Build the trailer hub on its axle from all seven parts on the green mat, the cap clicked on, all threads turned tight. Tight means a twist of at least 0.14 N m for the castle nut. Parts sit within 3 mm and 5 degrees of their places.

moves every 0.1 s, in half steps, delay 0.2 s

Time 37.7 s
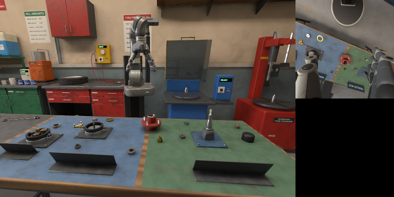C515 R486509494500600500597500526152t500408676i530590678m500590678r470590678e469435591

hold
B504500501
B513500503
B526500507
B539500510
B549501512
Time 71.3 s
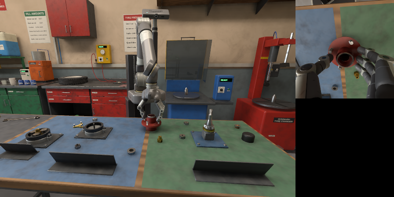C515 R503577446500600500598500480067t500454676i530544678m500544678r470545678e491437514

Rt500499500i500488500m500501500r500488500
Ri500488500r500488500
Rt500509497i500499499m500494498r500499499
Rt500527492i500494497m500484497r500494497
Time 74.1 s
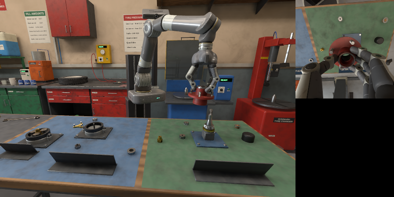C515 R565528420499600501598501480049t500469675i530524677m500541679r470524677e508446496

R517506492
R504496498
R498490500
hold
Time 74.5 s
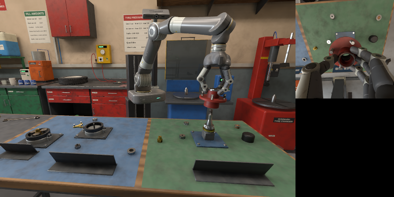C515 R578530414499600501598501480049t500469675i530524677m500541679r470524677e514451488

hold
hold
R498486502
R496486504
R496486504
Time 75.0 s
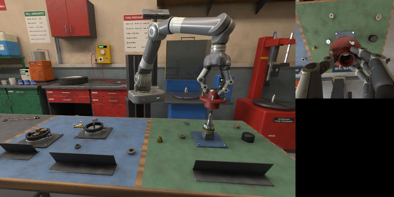C515 R578530414500600500598500480049t500469675i530524677m500541679r470524677e514451489

hold
hold
hold
R496494502498500496500
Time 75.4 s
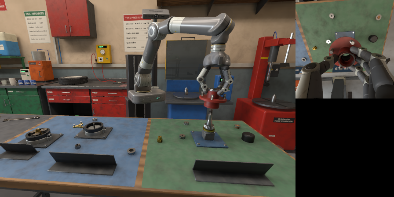C515 R578530414500600500598500480049t500469675i530524677m500541679r470524677e514451489

R492500505497500492500
R492506505
R496514502500500496500
R500530502
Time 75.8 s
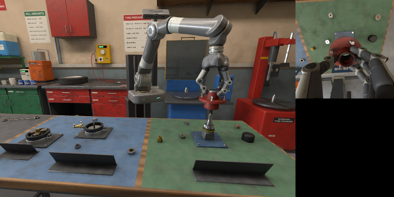C515 R577532414503600499598497480049t500469675i530524677m500541679r470524677e512450490

R500540502
R498550502
R498556502
R498558502
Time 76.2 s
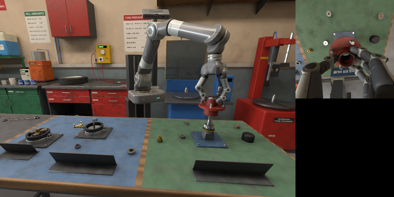C515 R577542414503600499598497480049t500469675i530524677m500541679r470524677e512450489

R498552502
R496540502
R498526502
R498514502
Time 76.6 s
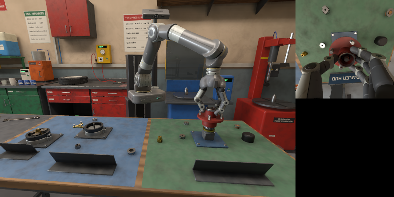C515 R577556414503600499598497480049t500469675i530524677m500541679r470524677e514453485

R498504502
R498496502
hold
hold
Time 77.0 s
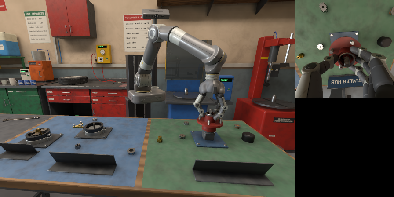C515 R577562414503600499598496480049t500469675i530524677m500541679r470524677e514454484

R498500502t500521493i500491497m500484497r500492497
R498498502t500501500i500499500m500499500r500499500
Rt500499500i500501500m500501500r500501500
R498494502t500497500i500502500m500502500r500502500
R498478502t500497500i500504500m500503500r500504500
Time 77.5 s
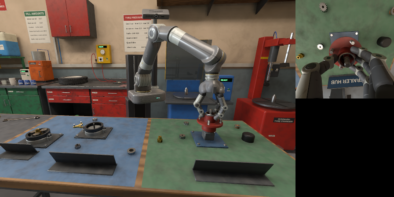C515 R577562414504600499598496480052t500467675i530525677m500542680r470525677e514454484

R498458502t500492500i500512500m500507499r500512500
R492430499t500490500i500516500m500507499r500516500
R477412494i500512501m500502499r500512501
R438430483i500506500m500497499
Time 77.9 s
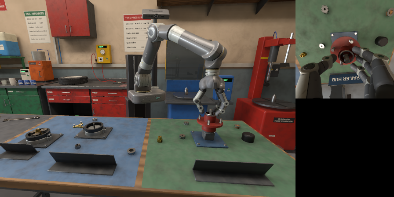C515 R577555415504600499598496480062t500462675i530533678m500547679r470533677e513453485

R401464472i500502500m500494499
R383496466t500499501m500495500
R379516464500500502500
R381528466m500498500
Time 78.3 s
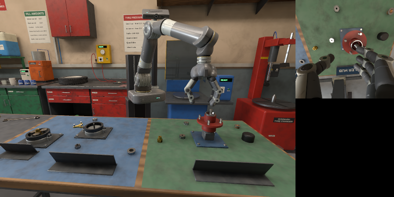C515 R561542410504600499598496480066t500456675i530542678m500545678r470542678e507448490

R383532466502500502500
R383538466502500504500
R385544468
R387548469
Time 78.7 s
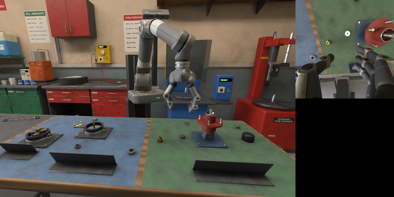C515 R534549402503600499598497481064t500455676i530542678m500543678r470542678e498447490

R389548467500500502500
R389554467
R393556469
R395560471498502504500
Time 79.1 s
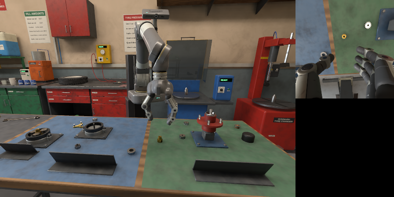C515 R509559395502600500598498481064t500455676i530542678m500543678r470542678e491449485

R401562472
R418562477
R434556482
R459546489
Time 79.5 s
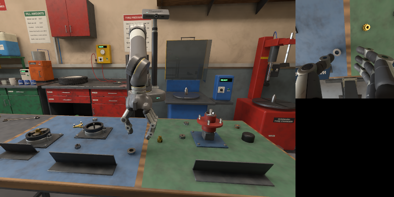C515 R486573389500600500598500480064t500455676i530542678m500543678r470542678e484455476

R481534494
R494518499
hold
hold
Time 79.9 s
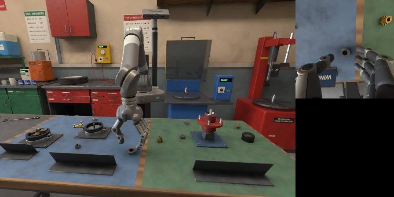C515 R479582387500600500598500480064t500455676i530542678m500543678r470542678e479460471

hold
hold
R500500500
R502502498
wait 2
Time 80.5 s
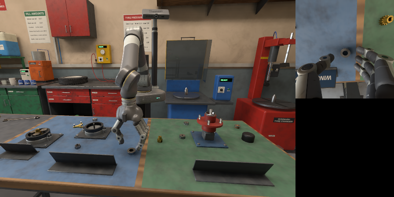C515 R478583387500600500598500480064t500455676i530542678m500543678r470542678e479460470

hold
R500514500t500503500i500497500m500496500r500497500
R500530500t500508499i500496500r500496500
R500538500t500503500i500497500m500497500r500497500
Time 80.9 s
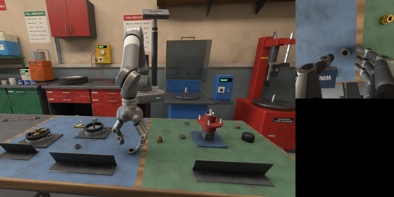C515 R479583387500600500598500480064t500455676i530542678m500543678r470542678e479461470

R500534500t500510498i500495499m500495499r500494499
R500526500t500499500i500499500m500499500r500499500
R500518500r500501500
R500510500
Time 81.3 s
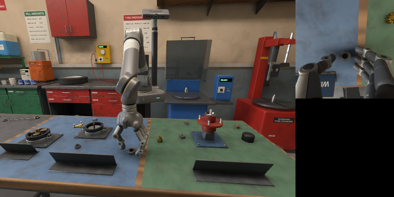C515 R479590387500600500598500480054t500461676i530539678m500539678r470538678e479464467

Ri500501500m500501500
hold
hold
Rt500508500i500492500m500492500r500492500
Rt500512500i500489500m500488500r500488500
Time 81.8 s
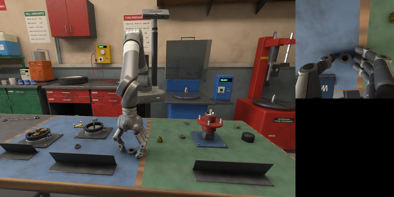C515 R479593386500600500598500480056t500460676i530538678m500538678r470539678e479465466

Rt500512500i500489500m500488500r500488500
Rt500502500i500499500m500499500r500499500
Rt500504499i500499500m500499500r500499500
Rt500507498i500498499m500497499r500498499
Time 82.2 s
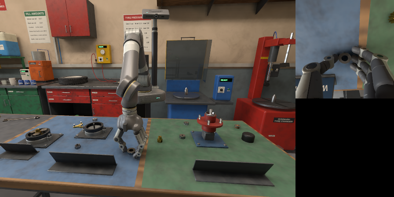C515 R479593386500600500598500480037t500469676i530528678m500529678r470528678e479465466

R500496500t500508498m500496499
R500486500t500508498i500495499m500493499r500496499
R502472502m500492498r500497499
R508458503m500491498r500497500
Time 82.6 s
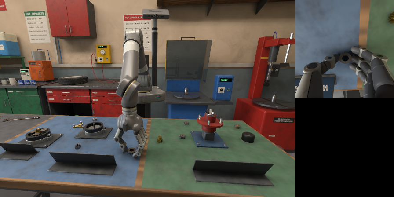C515 R479592386500600500598500480036t500471675i530527677m500530678r470527677e479465466

R525442506t500507499i500498500m500490498
R549428512r500498500
R570424520
R584426523t500507498i500498500m500489498r500498500
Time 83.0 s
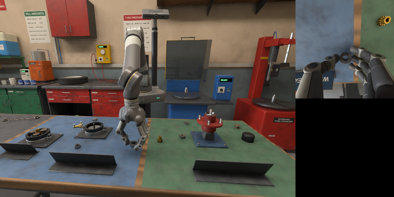C515 R482582388500600499598500480035t500472675i530523677m500530678r470524677e480460470

R592434524
R597440526
R599444528502500500500t500508498m500488497r500499500
R601446530
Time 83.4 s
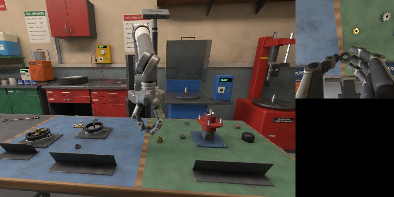C515 R502566393500600499598500480035t500473676i530522677m500531679r470522677e488453479

R603452529
R605456529
R605458529t500506498m500490497
R607460529r500501500
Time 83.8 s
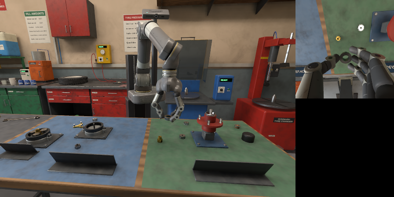C515 R524555399500600500598500480035t500473676i530521677m500531679r470521677e495449486

R607464529t500505499m500490498
R609468529i500501500m500489497
R609472529t500506498i500500501m500488497
R607478531
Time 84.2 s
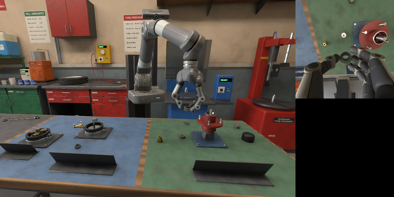C515 R548546406500600500598500480035t500472676i530521677m500531679r470522677e502448489

R597488528
R582500523
R559510515m500490498
R535518509
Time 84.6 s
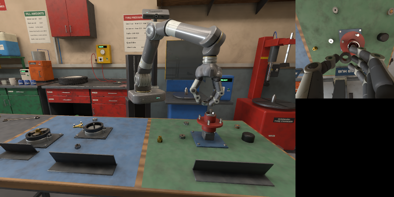C515 R569542412500600500598500480035t500472676i530522678m500530679r470522677e511450488

R516516505
hold
R500502502t500505499i500501499
hold
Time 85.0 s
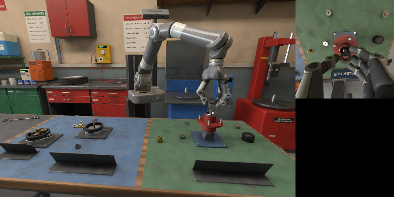C515 R578546414500600500598500480035t500472676i530522678m500530679r470522677e515453486

Ri500501500
R500502500500500498500t500507498m500489497
R498508500498500496500i500499500r500499500
R496516500
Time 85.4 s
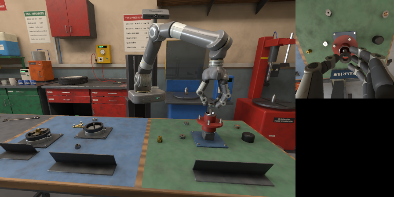C515 R578546414500600500598500480035t500472676i530522677m500530679r470522677e515453486

R498520500
R500526500
R500530500t500506498m500491497r500501500
R500528500
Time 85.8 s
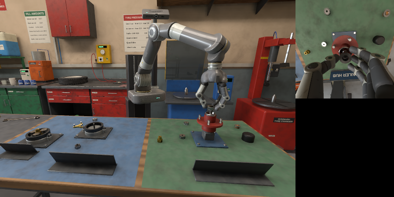C515 R578549414502600499598498480035t500472676i530522677m500530679r470521677e515452487

R500522500i500501500
R500514500t500507498i500501500m500489497
Rt500508498i500499500m500488497r500499500
hold
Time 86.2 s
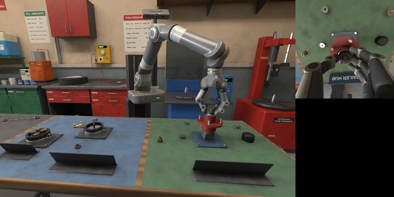C515 R578555414502600499598498480035t500472676i530522677m500530678r470522677e515454485

hold
Rt500506498m500491498
Rt500502500m500497500
R500498500t500499500i500502500m500501500r500501500
R500494500t500498500i500503500m500502500r500503500
R500480500t500497500i500505500m500503500r500505500
R502464502t500495500i500505500m500504500r500505500
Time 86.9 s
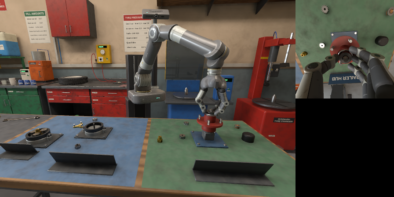C515 R578556414502600499598498480036t500472676i530521677m500531679r470521677e515454485

R517444511t500492500i500511501m500506500r500510501
R538436521m500502500r500509501
R569460536i500507501r500508501
R592498548m500499499
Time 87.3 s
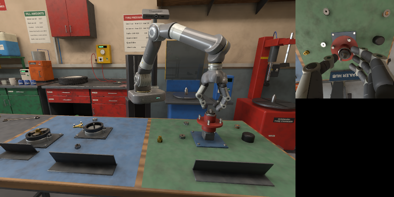C515 R578550414502600499598498480043t500468676i530526677m500534679r470526677e515452487

R601530554i500502500
R599546554
R595552550500500500500
R592558548e557540487
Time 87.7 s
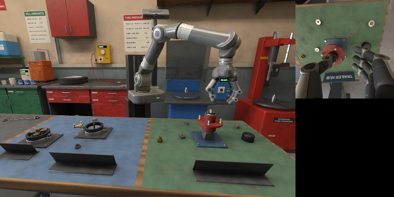C515 R598546425501600499598498480050t500462676i530534678m500535678r470535678e523455488

R590564547500500500500
R586568547
R582572543500500500500
R576574540
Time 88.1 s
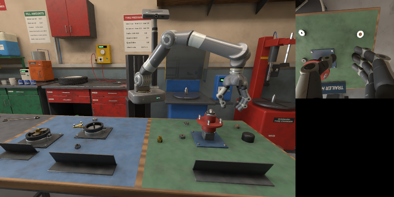C515 R618558436500600499598500480050t500462676i530535678m500535678r470535678e537464486

R561570531
R544562524
R525548514
R512534505
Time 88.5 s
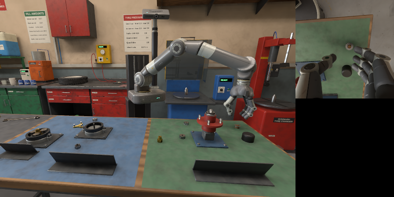C515 R635575444499600500598501480050t500462676i530535678m500535678r470535678e550476486

R504518500
R500504500
hold
hold
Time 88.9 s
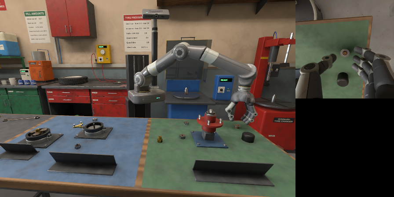C515 R639583446500600500598500480050t500462676i530535678m500535678r470535678e554481485

R500514500502500500500
R500530500
R500536500
R498534500
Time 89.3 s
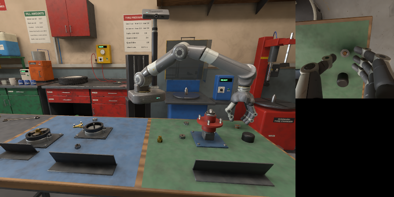C515 R639584447500600500598500480050t500462676i530535678m500535678r470535678e554481485

R498526500
R500518498
R500510500
hold
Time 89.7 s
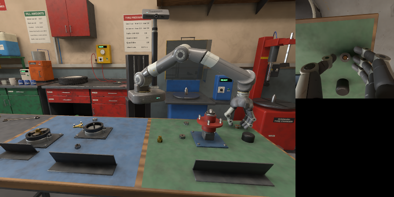C515 R639591446500600500598500480050t500462676i530535678m500535678r470535678e555484484

hold
hold
Rt500509500i500492500m500492500r500492500
Rt500512500i500488500m500489500r500488500
Rt500511500i500489500m500489500
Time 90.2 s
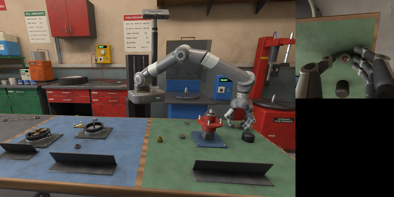C515 R639592446500600500598500480050t500462676i530535678m500535678r470535678e556485484

Rt500504499i500499500m500499500r500498500
Rt500505498i500499499m500498499r500498499
Rt500505498m500497499
R498494500t500505499i500497500m500495499
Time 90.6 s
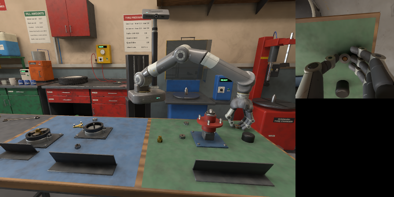C515 R639592446500600500598500480032t500472676i530525678m500527678r470525678e556485484

R498484500i500498500r500498500
R494468497m500494499r500499500
R485452491r500499500
R468434483500498500500t500504499i500499500r500499500
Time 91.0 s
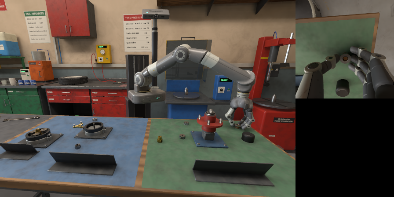C515 R639591446500600500598500480031t500474675i530524677m500528678r470524677e555484484

R447418472500492500500
R431410464500482500500m500493498
R420412457500470502500
R414416453500458502500
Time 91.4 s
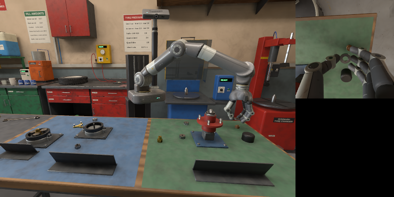C515 R632577443500600500598500482031t500474675i530523677m500528678r470522677e548475484

R412420451502446502500
R405424450502440502500
R403430448500436502500
R401438446500438502500
